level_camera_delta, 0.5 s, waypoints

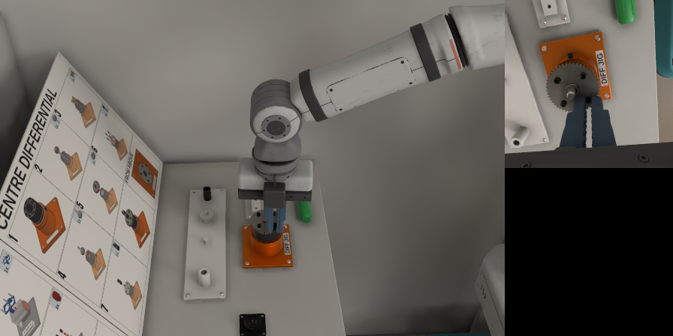R 23 716 690, 0 100 0, 100 0 -7, 5. Base. Camera 794, -1 65 76, 100 2 0

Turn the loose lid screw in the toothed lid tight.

R504499501500419500515 B500500500
